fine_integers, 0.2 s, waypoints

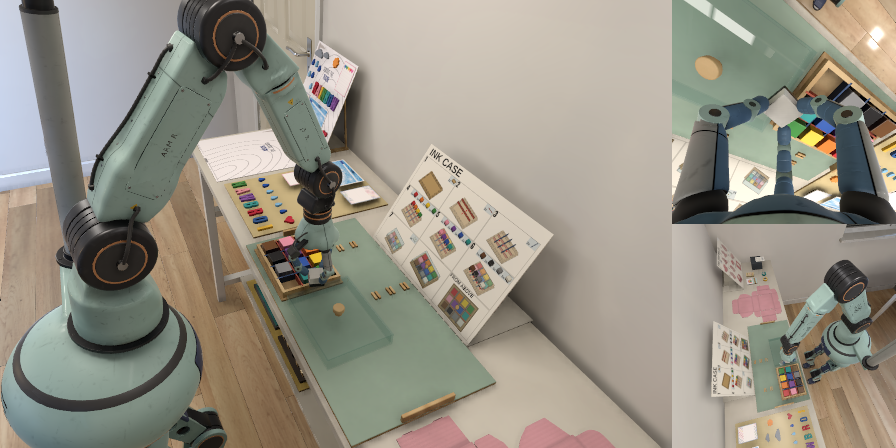R 370 55 90, 0 -1 -100, -5 100 -1, 37, tips 0 -28 146, 21 13 146, -23 13 146. Base. Camera 12 -705 836, 38 71 -59, 90 -44 4
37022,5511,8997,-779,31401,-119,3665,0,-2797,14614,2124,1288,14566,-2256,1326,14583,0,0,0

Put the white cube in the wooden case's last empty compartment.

33929,9175,8797,-3241,31257,15,1940,0,-1916,14317,1324,717,14199,-1245,642,14150,-16,-5,0
